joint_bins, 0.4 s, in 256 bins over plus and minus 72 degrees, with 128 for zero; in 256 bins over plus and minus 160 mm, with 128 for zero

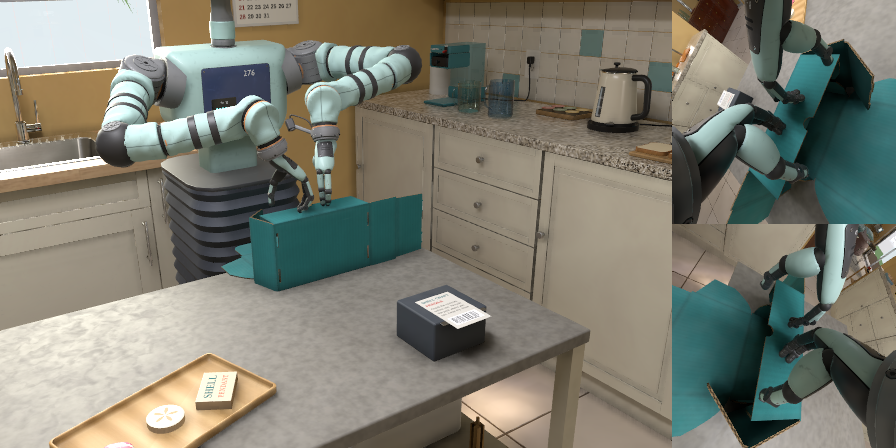R joints 64 40 -54 102 99 -93 36, 451 -59 173, -13 -21 -97, 48 84 -25, 50, tips 13 6 105, 18 69 105, 4 70 104. L joints 87 45 -82 110 91 -80 87, 436 40 180, -23 10 -97, -88 40 25, 60, tips 12 -6 105, 16 -80 106, 5 -79 107. Torso joints 308. Base. Camera 1636 -644 605, -81 48 -34, 52 85 -3

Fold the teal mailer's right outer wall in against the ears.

127 128 128 128 127 129 127 172 128 128 128 128 130 128 128 129 129 115 151 142 134 133 149 74 169 128 128 128 129 134 128 127 135 127 128 128 128 128
